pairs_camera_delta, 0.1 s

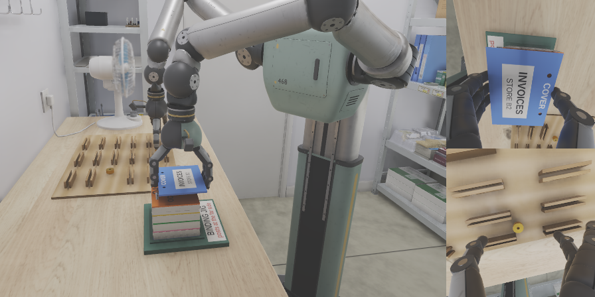R -241 -44 1299, -4 90 44, -10 -44 89, 115, tips 0 -67 145, 23 102 129, 0 65 147, -23 102 129. L -98 73 826, -4 94 34, -98 3 -21, 99, tips 0 61 145, 23 -56 147, 0 -56 147, -23 -56 146. Base. Camera 485, 3 -94 -34

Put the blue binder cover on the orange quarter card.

R: position x=+0 y=+0 z=+0 grip=-17 thumb thumb_x=+0 thumb_y=+9 thumb_z=+0 index index_x=+0 index_y=+0 index_z=+0 middle middle_x=+0 middle_y=-10 middle_z=+0 ring ring_x=+0 ring_y=+0 ring_z=+0 | L: position x=-13 y=+2 z=-2 rotation rx=-0.2 ry=-0.2 rz=+0.2 grip=-15 thumb thumb_x=+0 thumb_y=-11 thumb_z=+2 index index_x=+0 index_y=+8 index_z=+1 middle middle_x=+0 middle_y=+6 middle_z=+1 ring ring_x=+0 ring_y=+6 ring_z=+1 | base forward=+0 left=+0 turn_left=+0.0
